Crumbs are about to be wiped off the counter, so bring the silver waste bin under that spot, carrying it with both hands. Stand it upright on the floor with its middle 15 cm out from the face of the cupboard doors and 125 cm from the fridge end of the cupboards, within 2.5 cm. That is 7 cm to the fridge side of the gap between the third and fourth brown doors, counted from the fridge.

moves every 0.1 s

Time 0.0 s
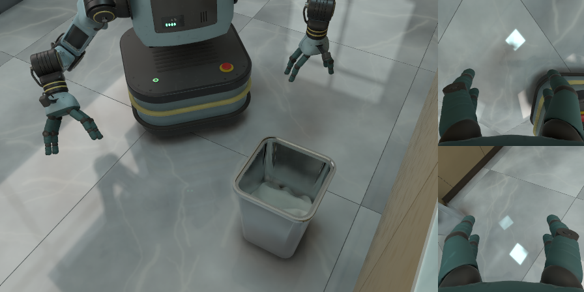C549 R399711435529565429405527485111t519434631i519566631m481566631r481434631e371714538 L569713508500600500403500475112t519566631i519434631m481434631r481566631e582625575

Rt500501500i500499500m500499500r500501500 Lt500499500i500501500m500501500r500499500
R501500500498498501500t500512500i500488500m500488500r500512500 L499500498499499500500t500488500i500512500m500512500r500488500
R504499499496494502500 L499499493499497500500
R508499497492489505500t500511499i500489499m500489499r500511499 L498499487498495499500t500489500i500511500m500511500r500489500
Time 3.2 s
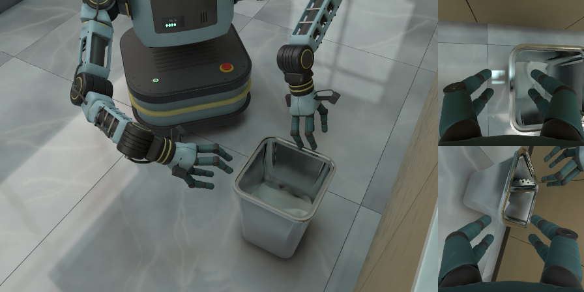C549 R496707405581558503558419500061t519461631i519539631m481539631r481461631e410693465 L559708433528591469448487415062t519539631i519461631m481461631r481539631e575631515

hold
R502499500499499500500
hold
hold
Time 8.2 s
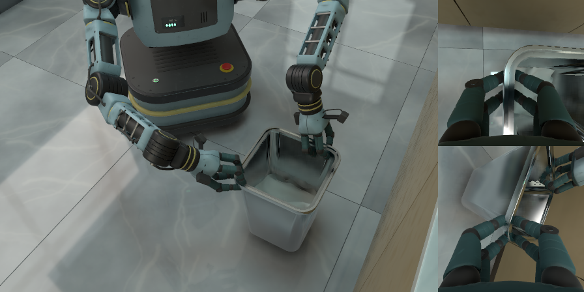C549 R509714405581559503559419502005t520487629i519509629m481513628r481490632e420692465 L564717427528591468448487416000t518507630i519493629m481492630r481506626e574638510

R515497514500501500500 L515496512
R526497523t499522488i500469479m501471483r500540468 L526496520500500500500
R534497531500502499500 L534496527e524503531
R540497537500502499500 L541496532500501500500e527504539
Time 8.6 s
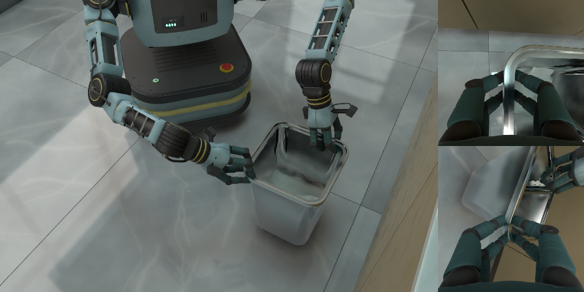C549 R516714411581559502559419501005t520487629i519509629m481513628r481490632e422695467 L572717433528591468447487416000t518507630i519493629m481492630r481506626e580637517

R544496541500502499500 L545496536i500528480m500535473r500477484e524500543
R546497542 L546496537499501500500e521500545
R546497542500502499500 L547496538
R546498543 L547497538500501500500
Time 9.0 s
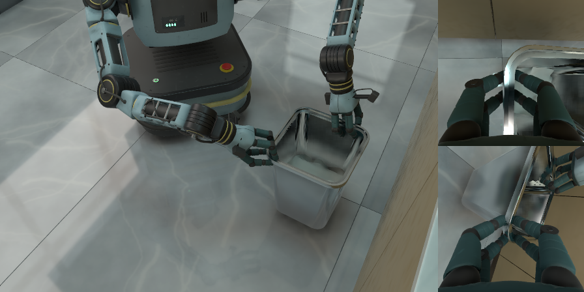C549 R532713425581559500559419500005t520487629i519509629m481513628r481490632e428697470 L589716445527590467445486418000t518507630i519493629m481492630r481506626e589638533

R546498543500502500500 L547497538500501500500
R546499543500502500500 L547498538
R546499542500502499500 L547498538500500500500
R546501542500502499500i501470480m501471484r501540467 L547500537500501500500
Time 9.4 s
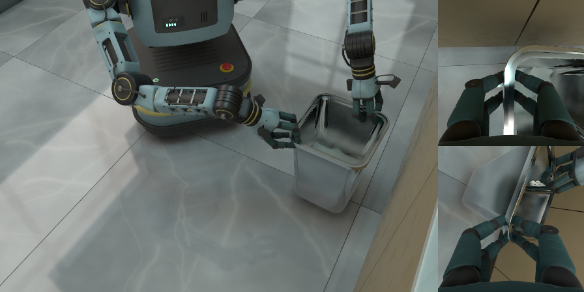C549 R549713440581559498559419499005t520487629i519509629m481513628r481490632e438698473 L606716458526590466443486419000t518507630i519493629m481492630r481506626e594646551

R545502542 L546502537
R541506539500502500500 L542506534500501500500i500528481
R536509534 L536509530
R527514525 L526514522
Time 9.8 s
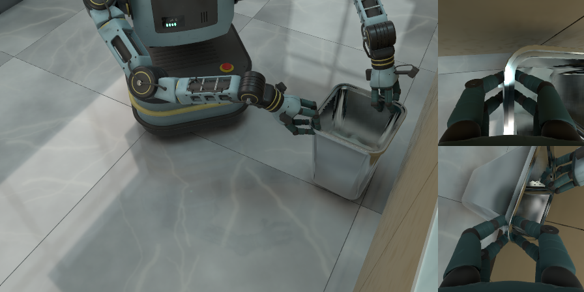C549 R564716453581559496559419497005t520487629i519509629m481513628r481490632e449697479 L622718470525591466441486420000t518507630i519493629m481492630r481506626e596660564

R518517517 L517517515
R509517509e506500505 L508516508499499500500
R504514504t498522488i501470480m501471484r501541466e501499501 L503513503
R501508501e499499499
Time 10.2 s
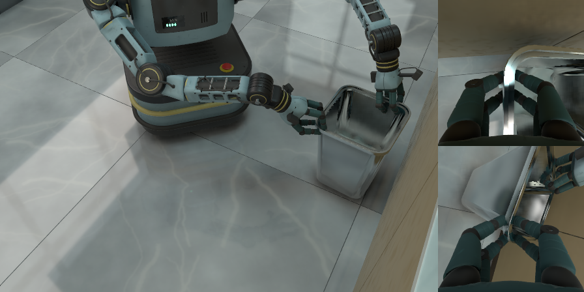C549 R569721457581559496559419497005t520487629i519509629m481513628r481490632e452697482 L627725474525591466441486421000t518507630i519493629m481492630r481506626e595666566

Ri501470480m501471484r501541466e500499500
R499504500500500500500i501469480m501471484r501541466 L498501500
Ri501469480m501471484r501541466
Ri501469480m501471484r501541466 Li500527482
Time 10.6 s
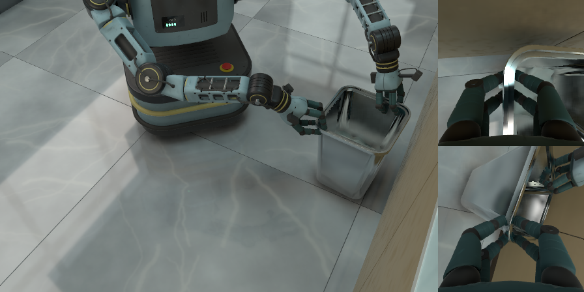C549 R569722457581559496559419498005t520488629i519510629m481513629r481490632e452697482 L627725474525590465441486421000t519507630i519493629m481492630r481506626e595665566

Rt499517492i501476486m501477489r501533477 Lt500481489i500521488m500528482r500482489
Rt500506498i500491496m500492497r500513494 Lt500493497i500508497m500510495r500494497
Rt500499500i500501500m500501500r500499500 Lt500501500i500499500m500499500r500501500
Rt500497500i500503500m500503500r500497500 Lt500503500i500497500m500497500r500503500
R499503499t500495500i500504500m500504500r500495500 Lt500505500i500496500m500496500r500505501
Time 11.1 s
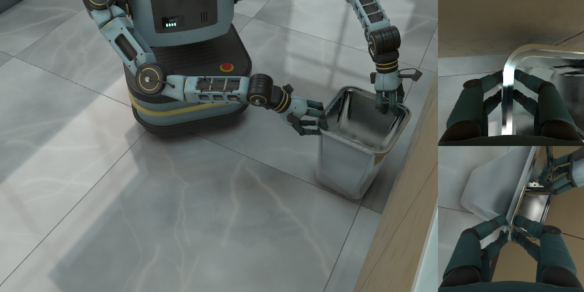C549 R569722457581558496558419498012t520486629i519514630m481517629r481488632e452697482 L627725474525590465441486420004t519509630i519490630m481488631r481508626e595665566

Rt499481501i500519501m500518501r500475498 Lt500520500i500482500m500483500r500521503
Rt499478502i500528500m500527501r500473499 Lt500528501i500468500m500470499r500530504
Ri500529499m500528500r500479499 Li500466499m500477500r500524503
Ri500513499m500510500r500490499 Li500483500m500488500
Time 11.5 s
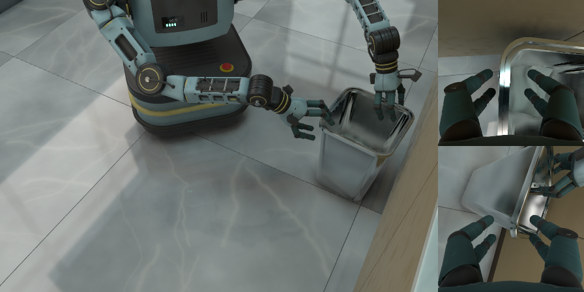C549 R569723457581559496559419497060t519464631i519541630m481543631r481464631e452697482 L626726473525590465442486420061t519536631i519459630m481463631r481534631e595666566

Rt500497500i500501500m500498500 Li500498500
R498498500i500496501r500499500 L499498501r500503500
R495493500 L498492503i500504501
R489486500 L495484506e498510507
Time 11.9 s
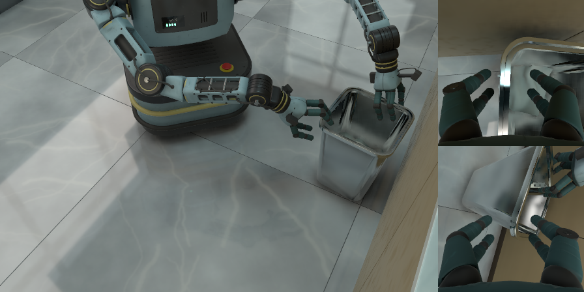C549 R568721457581559496559419497060t519462631i519539631m481539631r481462631e451697481 L626724474525590465442486420061t519538631i519461631m481462631r481537631e595666567

R482477501i500499500 L491473510e496516511
R474469502 L489464514i500501500
R467464503 L486456517
R463462503 L484452519
